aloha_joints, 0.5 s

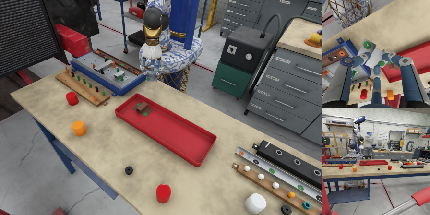R joints -52 16 -24 111 8 55 -10, 405 214 88, 0 0 -100, 82 57 0, 30, tips 0 -23 149, 19 13 146, -19 13 146. Torso joints 539. Base. Camera 999 683 611, -58 -39 -71, -60 80 5
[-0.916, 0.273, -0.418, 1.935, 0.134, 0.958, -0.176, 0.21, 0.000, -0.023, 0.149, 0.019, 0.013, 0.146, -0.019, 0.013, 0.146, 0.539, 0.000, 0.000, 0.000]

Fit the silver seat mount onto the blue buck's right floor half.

[-0.657, 0.177, -0.461, 2.058, 0.088, 0.926, -0.750, 0.11, 0.000, -0.006, 0.141, 0.016, 0.002, 0.143, -0.016, 0.002, 0.143, 0.539, 0.000, 0.000, 0.000]
